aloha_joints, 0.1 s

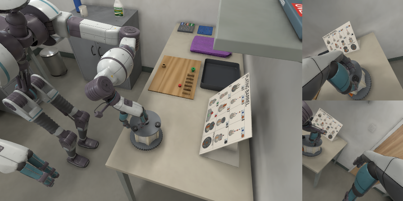R joints 26 66 35 129 72 -98 23, 515 -497 339, 0 0 -100, 100 0 0, 119, tips 21 -14 152, 30 130 154, 6 130 155. L joints 107 10 -86 100 46 -104 104, 701 -160 173, -1 -1 -100, -94 -35 1, 32, tips 22 -31 153, 34 -84 155, 9 -84 154. Torso joints 444. Base. Camera 915 -585 844, -20 65 -73, 96 27 -2
[1.871, 0.183, -1.495, 1.745, 0.799, -1.819, 1.811, 0.27, 0.022, -0.031, 0.153, 0.034, -0.084, 0.155, 0.009, -0.084, 0.154, 0.456, 1.151, 0.620, 2.247, 1.263, -1.715, 0.401, 1.00, 0.021, -0.014, 0.152, 0.030, 0.130, 0.154, 0.006, 0.130, 0.155, 0.444, 0.000, 0.000, 0.000]

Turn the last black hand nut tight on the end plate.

[1.912, 0.163, -1.571, 1.721, 0.838, -1.810, 1.904, 0.18, 0.022, -0.038, 0.153, 0.034, -0.077, 0.155, 0.009, -0.078, 0.155, 0.455, 1.149, 0.620, 2.247, 1.262, -1.714, 0.400, 1.00, 0.021, -0.014, 0.152, 0.030, 0.130, 0.154, 0.006, 0.130, 0.155, 0.444, 0.000, 0.000, 0.000]
